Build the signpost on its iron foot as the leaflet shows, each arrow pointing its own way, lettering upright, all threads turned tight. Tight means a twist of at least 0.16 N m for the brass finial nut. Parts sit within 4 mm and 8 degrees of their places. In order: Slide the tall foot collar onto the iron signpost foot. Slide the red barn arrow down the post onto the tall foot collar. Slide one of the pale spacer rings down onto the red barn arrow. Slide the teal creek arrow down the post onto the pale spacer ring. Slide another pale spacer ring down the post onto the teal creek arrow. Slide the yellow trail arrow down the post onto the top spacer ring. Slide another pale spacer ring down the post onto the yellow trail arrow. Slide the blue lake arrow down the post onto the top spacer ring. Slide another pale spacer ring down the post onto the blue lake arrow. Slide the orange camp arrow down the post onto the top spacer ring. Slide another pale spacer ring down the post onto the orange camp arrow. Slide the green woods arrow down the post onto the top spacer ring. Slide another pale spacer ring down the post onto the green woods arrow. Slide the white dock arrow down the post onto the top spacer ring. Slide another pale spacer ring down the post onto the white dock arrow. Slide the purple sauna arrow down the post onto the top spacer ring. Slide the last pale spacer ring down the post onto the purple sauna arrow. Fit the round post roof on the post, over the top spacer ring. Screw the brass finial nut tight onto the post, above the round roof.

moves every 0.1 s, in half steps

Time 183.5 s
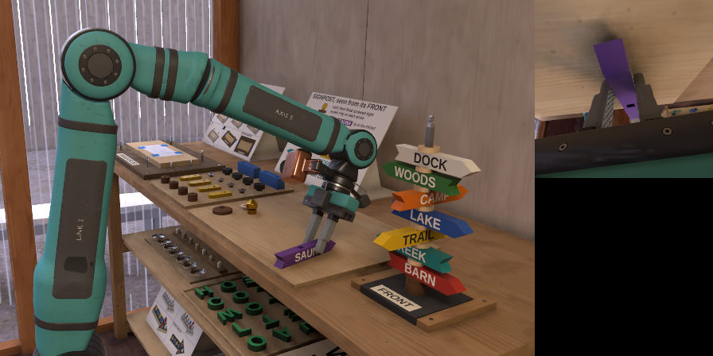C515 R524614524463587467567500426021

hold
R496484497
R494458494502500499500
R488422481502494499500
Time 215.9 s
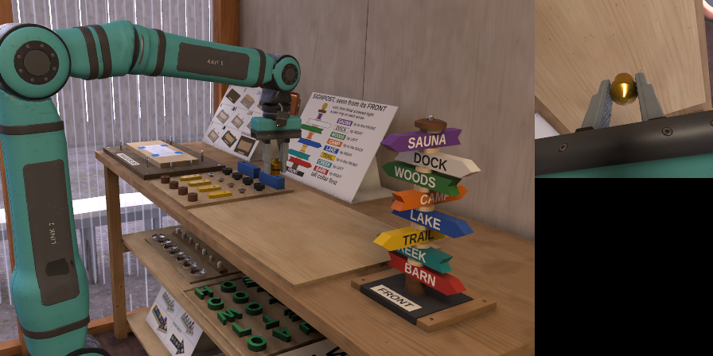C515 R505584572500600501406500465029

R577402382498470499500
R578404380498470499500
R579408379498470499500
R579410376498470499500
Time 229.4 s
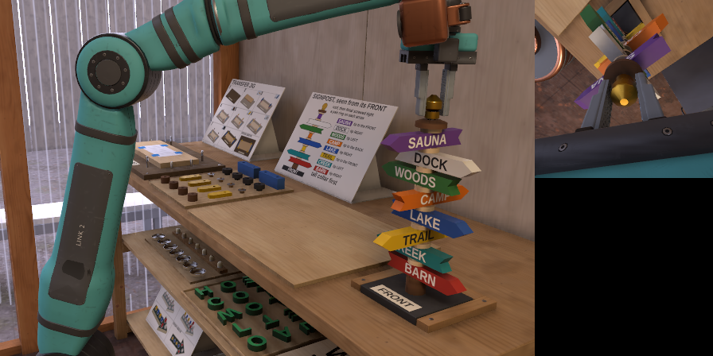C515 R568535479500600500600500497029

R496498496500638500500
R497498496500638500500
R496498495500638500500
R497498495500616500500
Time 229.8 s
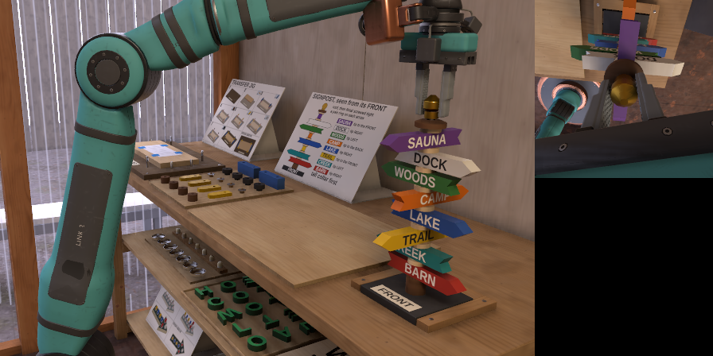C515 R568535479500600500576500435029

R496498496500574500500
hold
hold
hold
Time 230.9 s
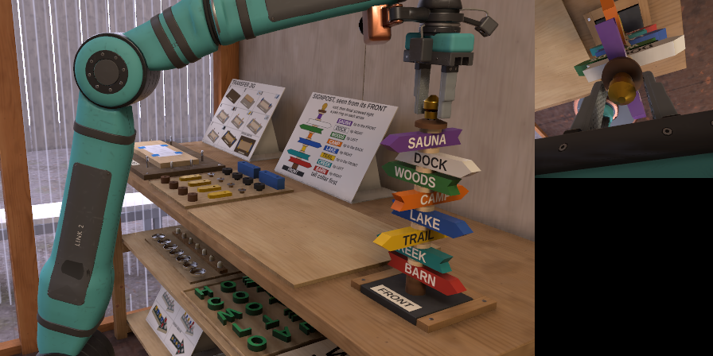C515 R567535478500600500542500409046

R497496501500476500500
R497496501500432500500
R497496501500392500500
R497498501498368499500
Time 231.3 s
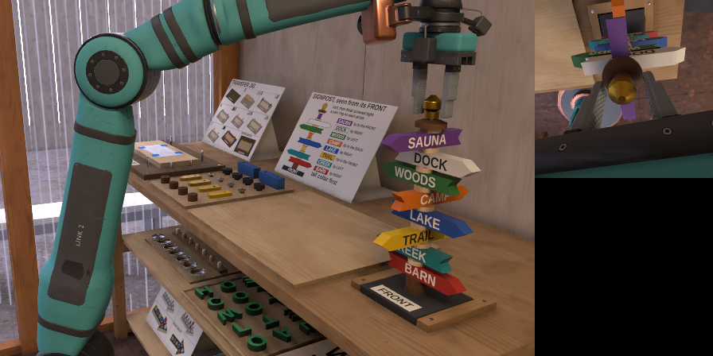C515 R567535479500600501566501425046

R497498500499362499500
R497498500499360498500
R498496501499360498500
R498498500500360498500
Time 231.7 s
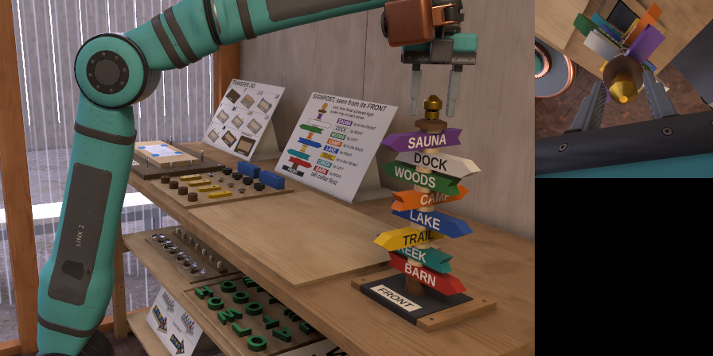C515 R567535479500600501599500485046

R496498500500360498500
R496498501500360500500
R496496500500358500500
R497496501498358499500
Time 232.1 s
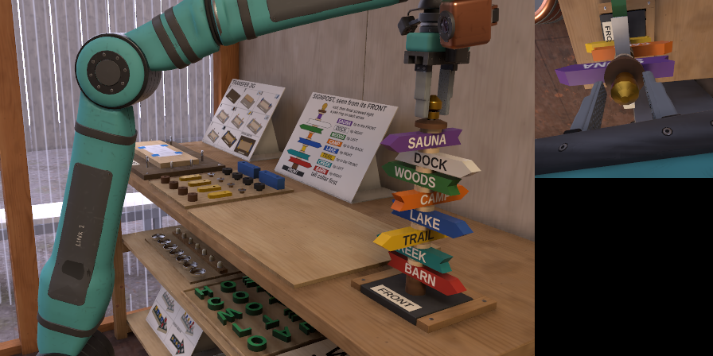C515 R567535479499600501579500561046

R497496500500360497500
R496496500501360497500
R496498500501360497500
R496498501500360498500
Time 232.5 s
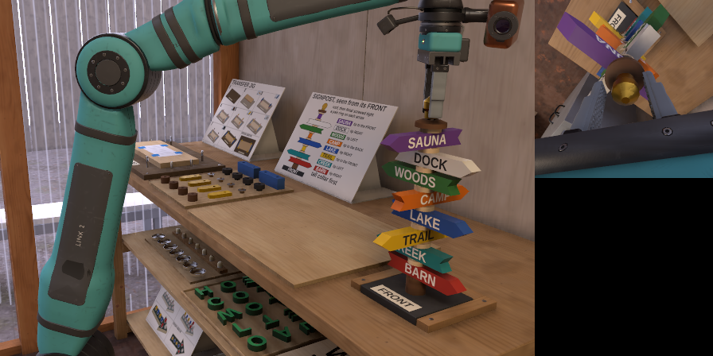C515 R567535479499600500501500600046

R498498500500360498500
R498496502500360498500
R497496501500360500500
R497496501500360500500
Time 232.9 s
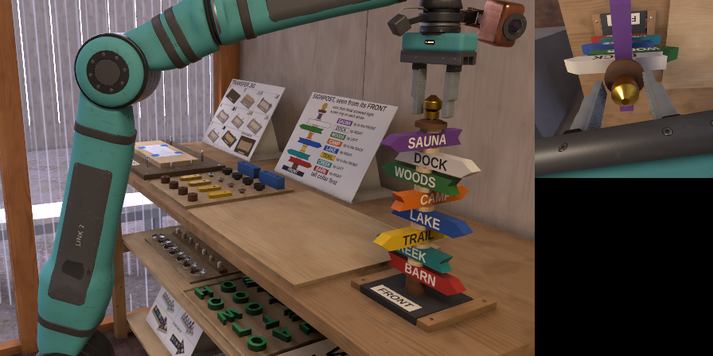C515 R568535479500600500428500570046

R497498500500360500500
R497498499502360499500
R496498499502360499500
R496496501500360500500
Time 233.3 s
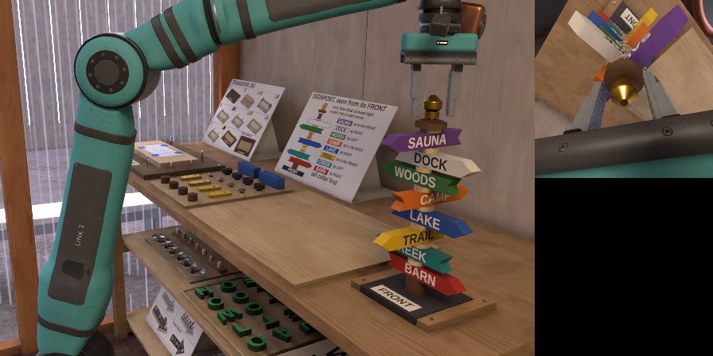C515 R568535479500600500400500497046

R496496500500360500500
R498496501500360500500
R497498501500384500500
R497498500500426500500
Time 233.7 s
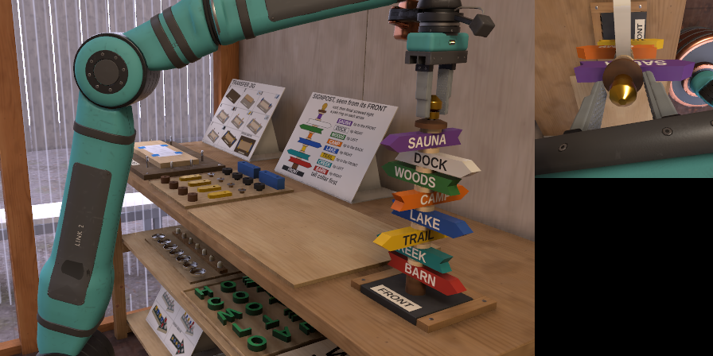C515 R568535479501600500432501427046

hold
hold
hold
hold
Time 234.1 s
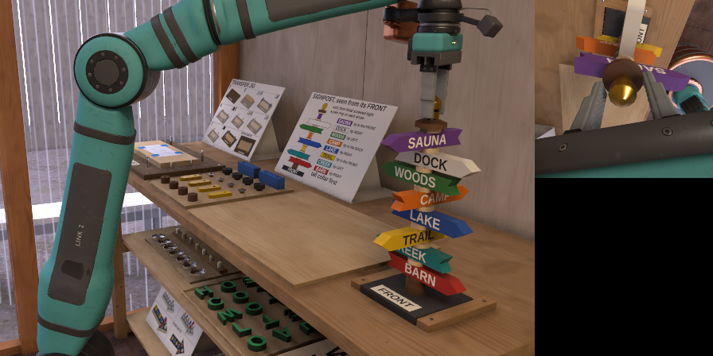C515 R568535479500600500443500418046

R496496501500500500460
R496496501500500500460
R497496499500500500461
hold
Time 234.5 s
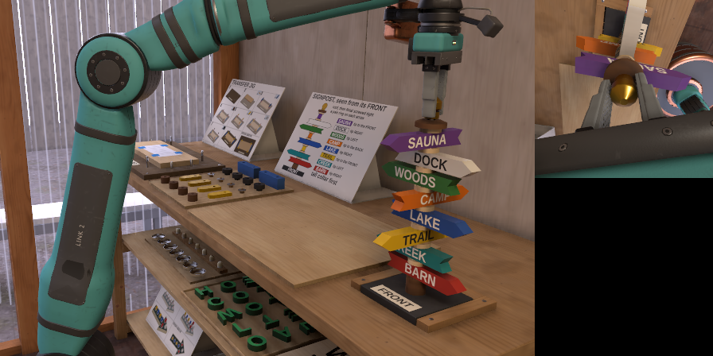C515 R568535479500600500443500418029

R494498499500510500500
R494498499500524500500
R494498499500554500500
R494498499500588500500
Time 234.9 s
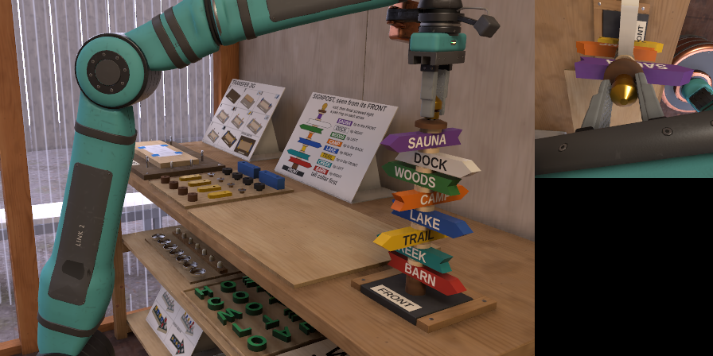C515 R568535479500600500430500429029

R496498498500618500500
R496498499500632500500
R496498500500638500500
R496498499500638500500
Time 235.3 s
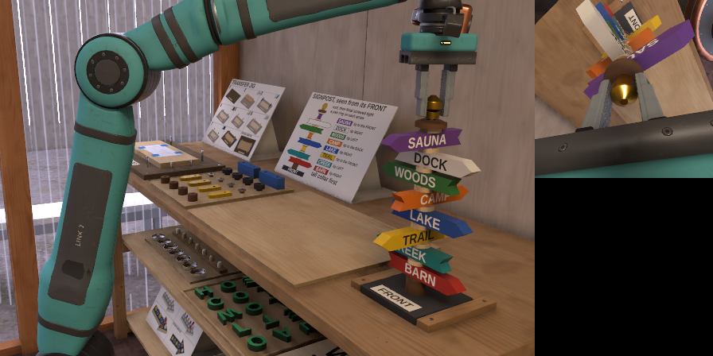C515 R568535479500600500401500485029

R496498499500638500500
R496498498500638500500
R496498499500638500500
R497498499500638500500
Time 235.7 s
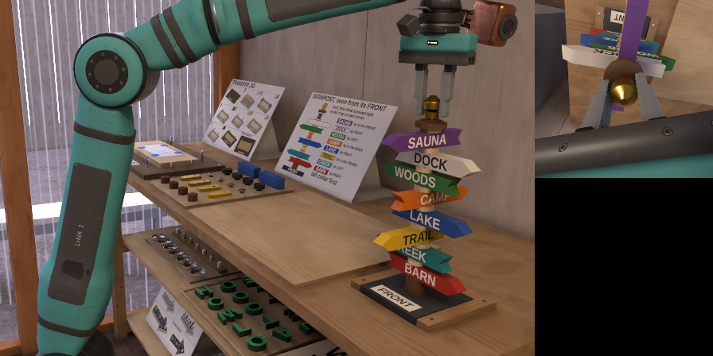C515 R567535479500600500426500567029

R497498500501638502500
R497498497502638501500
R497498498501636503500
R498498499499636502500
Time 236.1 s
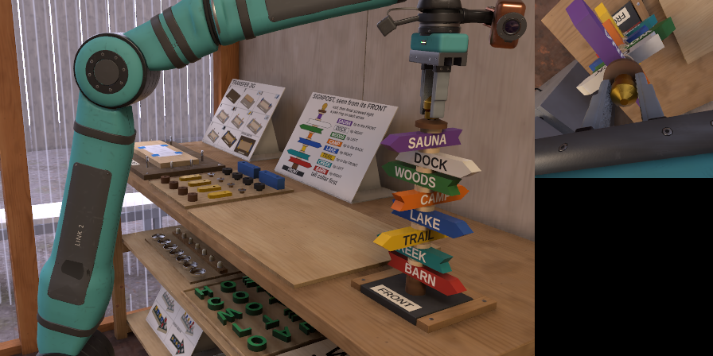C515 R567535479500600500485500599029

R498498500500636502500
R498498498500638500500
R498498498500638500500
R497498497500638500500
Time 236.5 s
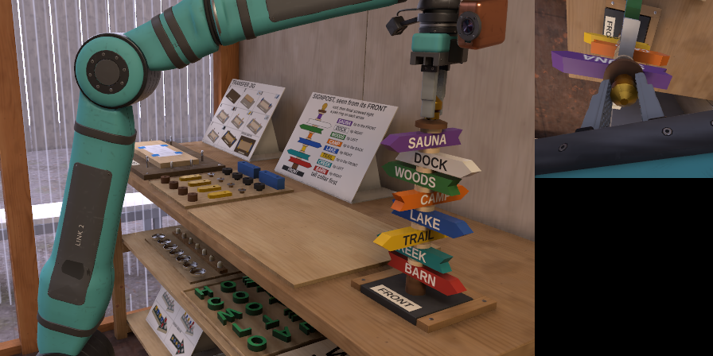C515 R567535479500600500559500581029

R498498497500638500500
R497498497500638500500
R498498496500638500500
R497498497500638500500
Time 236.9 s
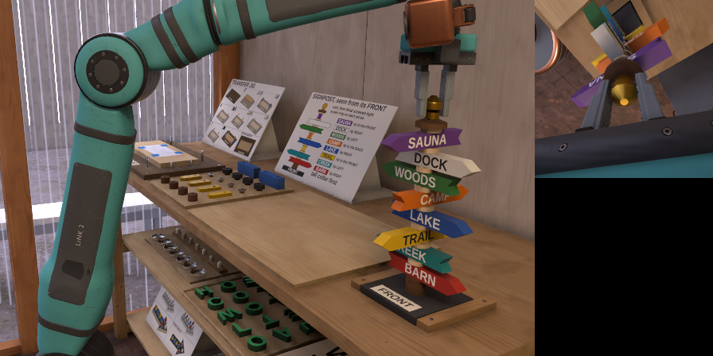C515 R568535479500600500600500506029

R496498497500638500500
R496498496500638500500
R495498497500636500500
R496496495501636502500
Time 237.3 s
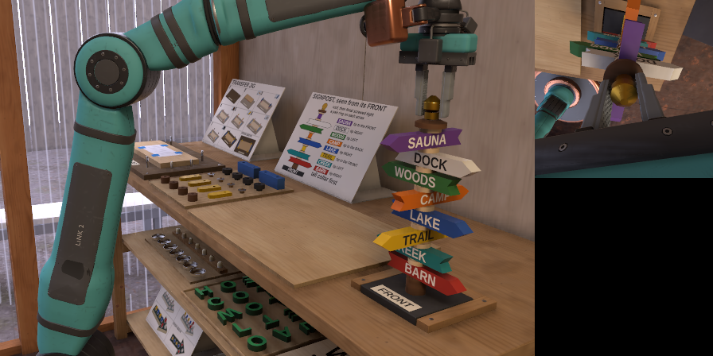C515 R568536479501600500575500434029

R495496496501614502500
R496496496501572501500
hold
R495496497500510500500
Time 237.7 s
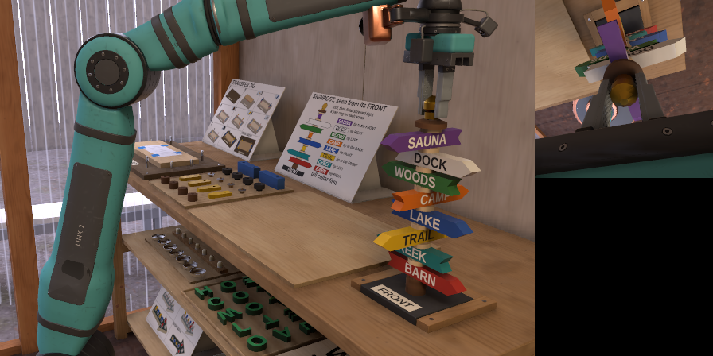C515 R568535479500600500543500410029

hold
hold
hold
R495496497502500501517
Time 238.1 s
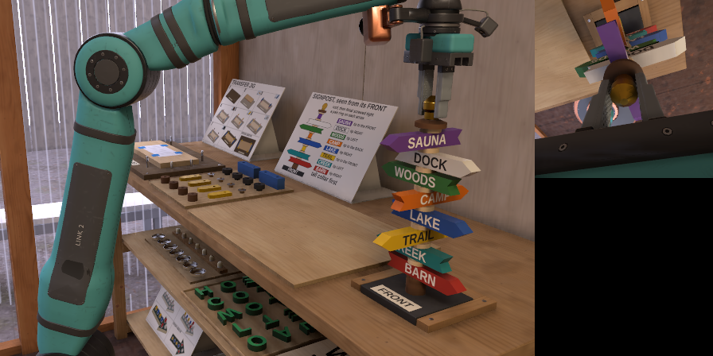C515 R568536479501600500542500409029

hold
hold
hold
R497498501498492499500
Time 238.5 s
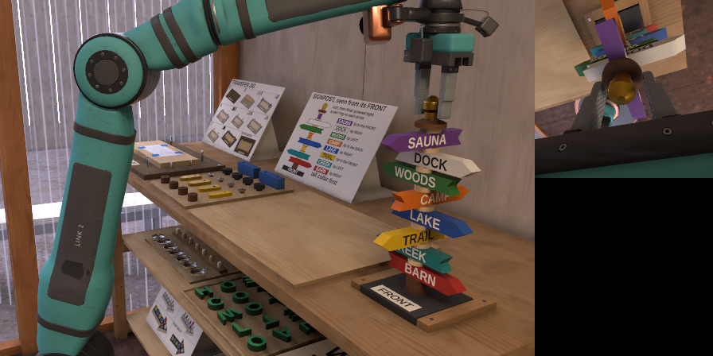C515 R567535478500600501542501409046

R497498501498454499500
R497498501498410499500
R497498501500376500500
R497498500500364500500
